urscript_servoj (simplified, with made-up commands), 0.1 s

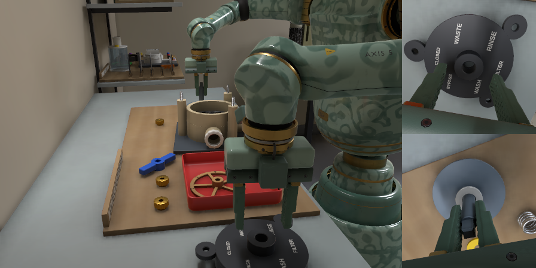R joints 105 56 -107 108 -119 91 121, 484 -282 75, 0 0 -100, -100 10 0, 17. L joints 83 73 -78 90 117 -102 -49, 489 480 81, 0 -1 -100, -99 11 0, 57. Torso joints 251. Base. Camera 622 858 372, -11 -92 -37, -99 12 -2
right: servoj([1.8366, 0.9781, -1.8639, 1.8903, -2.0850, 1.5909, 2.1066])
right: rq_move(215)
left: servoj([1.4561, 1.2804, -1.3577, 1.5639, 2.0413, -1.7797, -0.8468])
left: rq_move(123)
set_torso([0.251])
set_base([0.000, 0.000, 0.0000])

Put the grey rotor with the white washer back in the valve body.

right: servoj([1.8851, 0.9687, -1.8454, 1.9058, -2.0675, 1.6511, 2.0980])
right: rq_move(255)
left: servoj([1.4556, 1.2807, -1.3577, 1.5631, 2.0412, -1.7788, -0.8483])
